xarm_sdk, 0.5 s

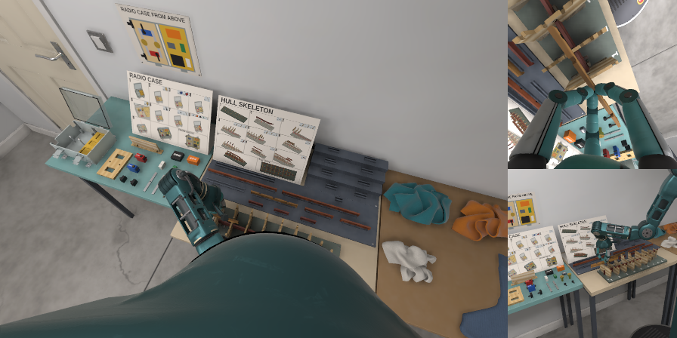R 382 210 928, -2 1 -100, -35 94 2, 1, tips 0 -7 151, 11 7 153, -6 3 151. Base. Camera 96 12 1716, 52 9 -85, 16 -99 0
arm.set_servo_cartesian([381.6, 209.6, 928.5, 179.0, -0.6, -159.3])
arm.set_gripper_position(8)
arm.move_thumb(0.0, -6.9, 151.3)
arm.move_index(11.5, 6.6, 153.1)
arm.move_middle(-6.0, 3.5, 151.0)
base.move(0.0, 0.0, 0.0)

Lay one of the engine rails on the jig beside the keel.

arm.set_servo_cartesian([357.2, 105.4, 923.0, 177.4, -0.6, -156.9])
arm.set_gripper_position(0)
arm.move_thumb(0.0, 5.0, 144.5)
arm.move_index(-8.5, -5.4, 140.1)
arm.move_middle(8.8, -5.4, 140.3)
base.move(-0.1, 0.0, 0.0)
